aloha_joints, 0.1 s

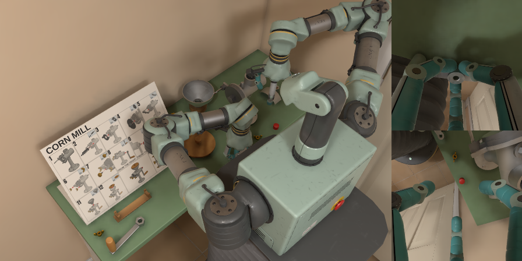R joints 118 61 -109 134 -108 102 -90, 348 -272 239, 0 1 -100, 62 -78 -1, 68, tips 0 -42 146, 37 21 146, -36 21 147. L joints 75 -6 -101 101 -138 101 39, 327 -120 30, 0 0 -100, 78 -63 0, 14, tips 0 12 144, 11 -2 144, -17 -12 147. Torso joints 383. Base. Camera -216 516 1227, 48 -39 -79, -63 -77 0
[1.304, -0.100, -1.765, 1.761, -2.410, 1.762, 0.682, 0.10, 0.000, 0.012, 0.144, 0.011, -0.002, 0.144, -0.017, -0.012, 0.147, 2.063, 1.065, -1.902, 2.344, -1.888, 1.787, -1.571, 0.48, 0.000, -0.042, 0.146, 0.037, 0.021, 0.146, -0.036, 0.021, 0.147, 0.383, 0.000, 0.000, 0.000]

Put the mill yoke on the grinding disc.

[1.307, -0.100, -1.763, 1.763, -2.408, 1.764, 0.682, 0.13, 0.000, -0.012, 0.129, -0.020, 0.005, 0.123, 0.017, 0.013, 0.118, 2.063, 1.065, -1.902, 2.344, -1.888, 1.787, -1.570, 0.48, 0.000, -0.042, 0.146, 0.037, 0.021, 0.146, -0.036, 0.021, 0.146, 0.383, 0.000, 0.000, 0.000]
